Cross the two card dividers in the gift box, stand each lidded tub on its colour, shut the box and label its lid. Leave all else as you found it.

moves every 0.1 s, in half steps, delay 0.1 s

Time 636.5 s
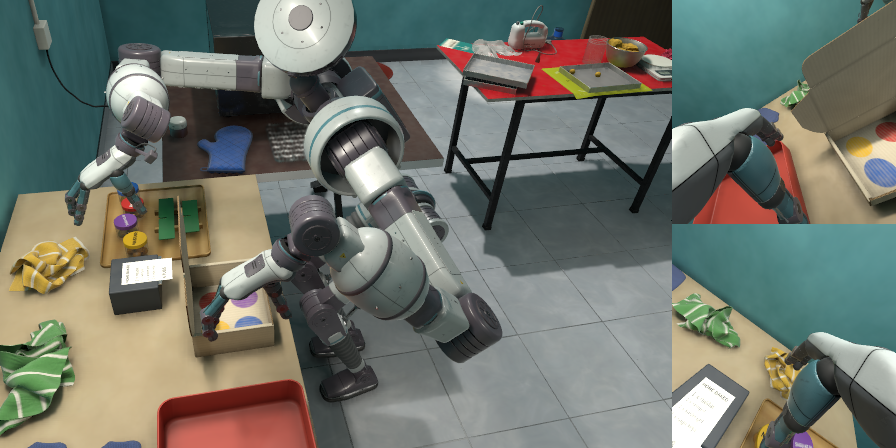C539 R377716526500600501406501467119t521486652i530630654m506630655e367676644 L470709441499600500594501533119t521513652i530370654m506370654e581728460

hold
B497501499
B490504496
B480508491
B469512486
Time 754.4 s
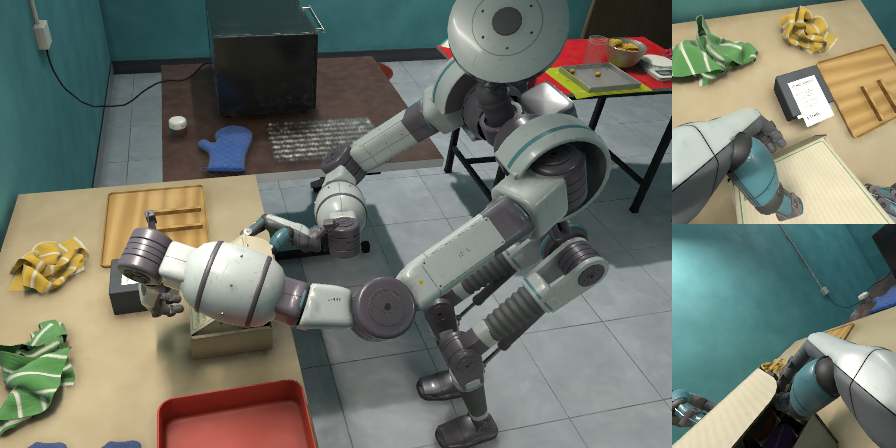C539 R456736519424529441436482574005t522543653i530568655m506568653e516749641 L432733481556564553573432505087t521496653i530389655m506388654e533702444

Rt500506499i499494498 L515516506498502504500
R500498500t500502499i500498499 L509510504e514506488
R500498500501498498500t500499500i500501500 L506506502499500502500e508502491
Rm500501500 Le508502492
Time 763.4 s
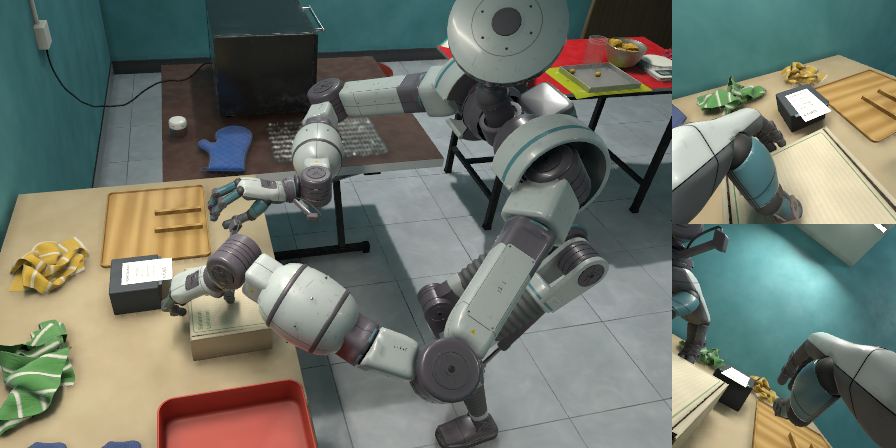C539 R440727540426565480438424483023t521536653i530579654m506579654e502708672 L438741482509591541598484512089t519498653i530389655m506388655e563719424

R500500500 L502510501498500504500t502498501
L504516502t502498500
R500500500
hold
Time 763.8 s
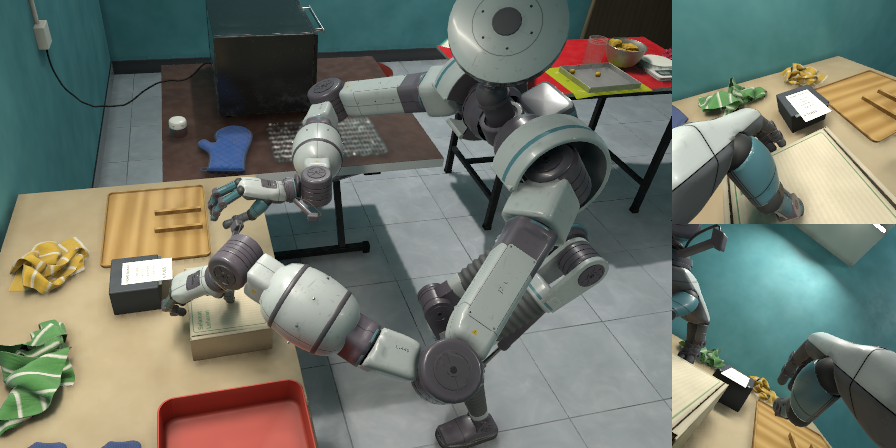C539 R441727540426564479438424483023t521536653i530579654m506579654e502708672 L438741482508591541598486512088t521497653i530389655m506388655e564719424

L500516504500498504500
hold
hold
R495502496 L498512504t499497501
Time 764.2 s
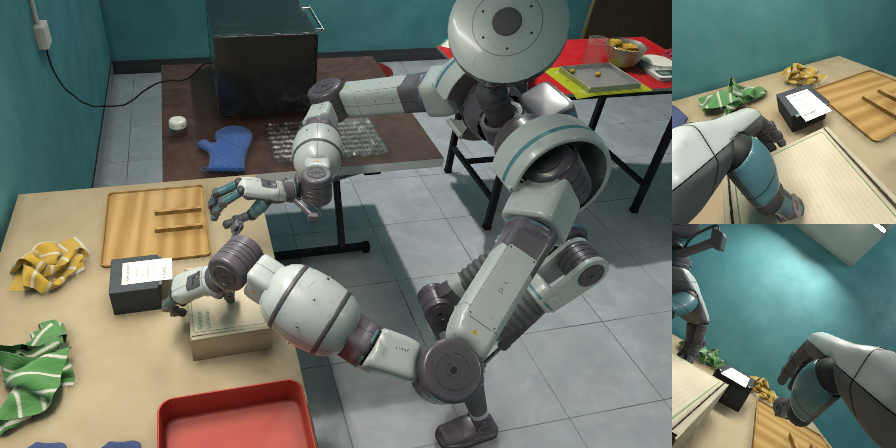C539 R441727540426564479438424483023t521536653i530579654m506579654e502708672 L438741481508591541598485512088t522497653i530389655m506388655e564720424

R491504490 L497504503498500504500
R484506482 L494492500498504504500
R480506476501500498500 L493478495496508505500
R478506471502500496500 L497462488491516505500t500499500
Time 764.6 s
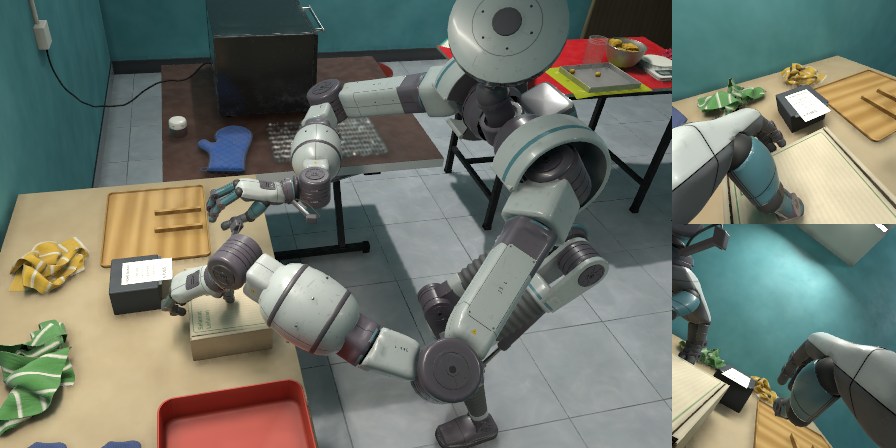C539 R439728538426564480438424483023t521536653i530579654m506579654e502709670 L438741482509591540598486511087t521496654i530389655m506388655e563719424

R476508470e483500469 L501456483490526504500t500501499
R476508468499500497500e484500467 L503456477487532505500
R476510470 L505464474485534505500i500501500m500502500
R476508470502500496500 L510470467483536504500t500497500i500505500m500505500
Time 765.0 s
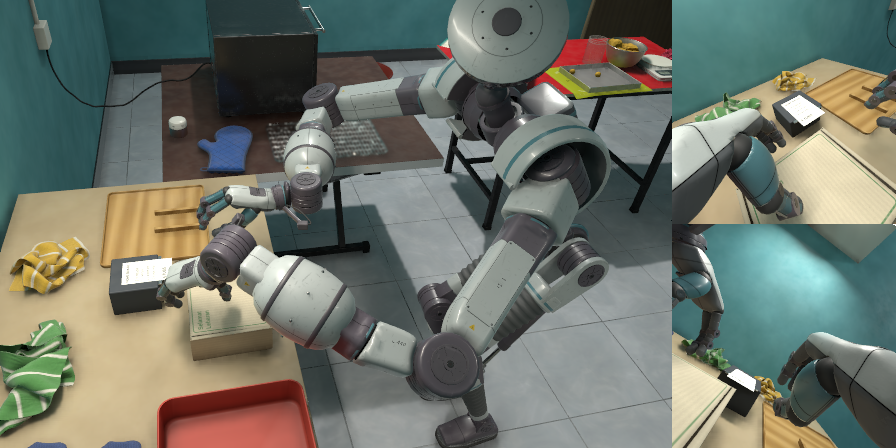C539 R434730532428566480436425482023t521536653i530579654m506579654e498709664 L438733478512594532599489496086t521495653i530389655m506388655e560714423

R476508470502500496500 L517480464484536502500t500493500i499508500m500508500
R476506470 L522486459486536503500t500490500i500510500m500510500
R476508468501500498500e487500469 L522490457486536503500t500489500i500511500m500511500
R476508470e485496468 L521490457486536503500t500489500i500511500m500511500
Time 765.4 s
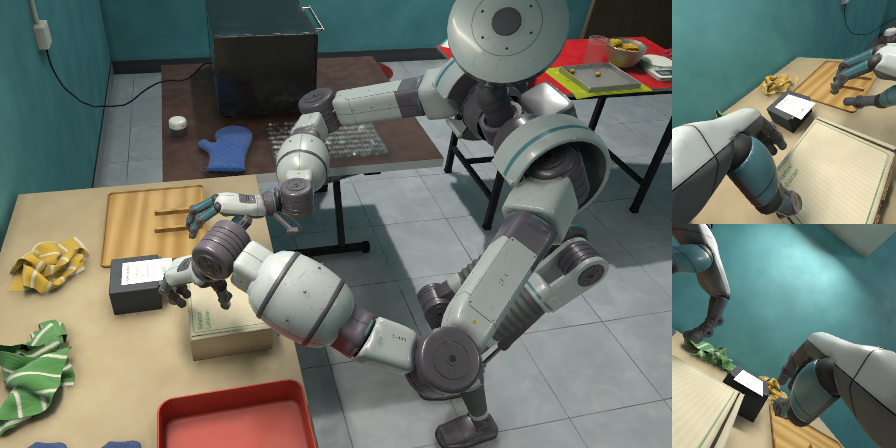C539 R429731526429568480435426482023t521536653i530579654m506579654e496711657 L441728470516597517595490472073t521489653i530396655m506396655e560709420

R476506470501500498500 L521492457486536503500t500490500i500505500m500505500
R476510470500500496500 L522494457484534502500t500492500i500505500m500505500
R476508470 L522492457483534504500t500498500i500504500m500504500
R478508471501500498500 L524490458486534503500t500498500
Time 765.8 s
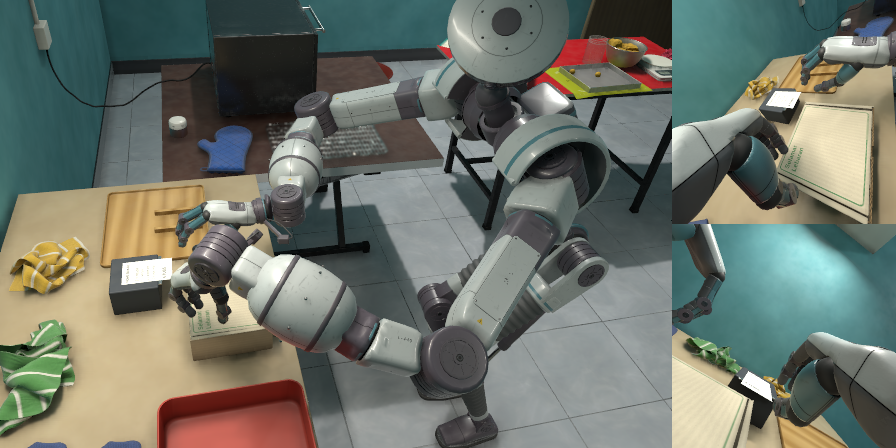C539 R424733520430569481433428482023t521536653i530579654m506579654e493711650 L446727461516599503586488450051t522477653i530406655m506405655e562705418

R479508474501500498500 L523494462488532503500t500497499i500504499m500502499
R483504480501500498500e492494479 L516496472490524502500t499500500i500500499m500501500
R488502486 L510498481493516501500t500499500i500499500
L504498491496508498500
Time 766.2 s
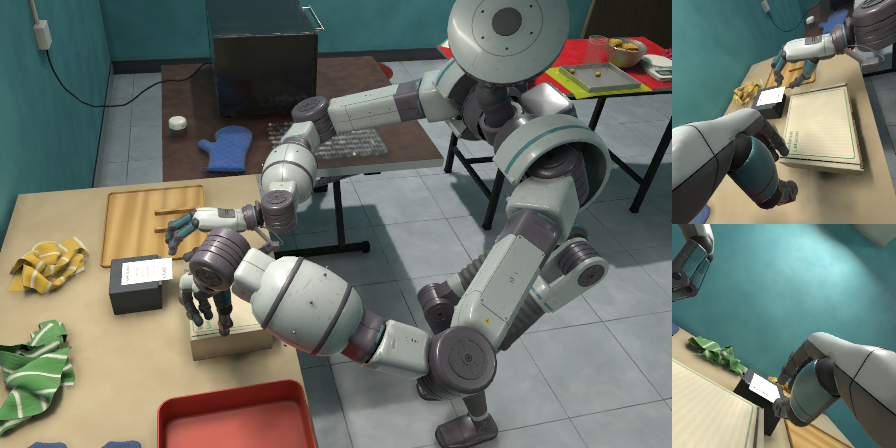C539 R420735514432570481432429481023t521536653i530579654m506579654e492711645 L450725453512599490573485434044t521474653i530411654m506409654e564702415

R498502499
hold
hold
hold
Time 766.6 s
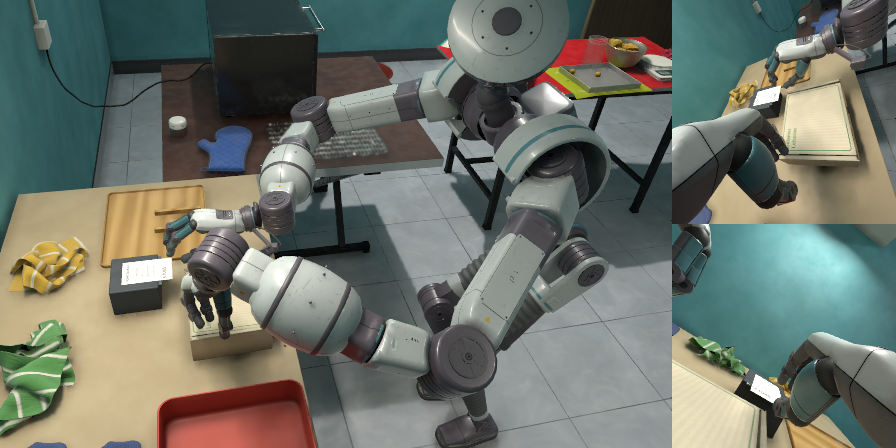C539 R419735513432570481432429481023t521536653i530579654m506579654e491711644 L450725452512599488571483431045t521475653i530409655m506409655e564702415

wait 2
R496506498502500496500
R490514498501500492500
R483524495503500488500
R477530492504500486500 L501500498
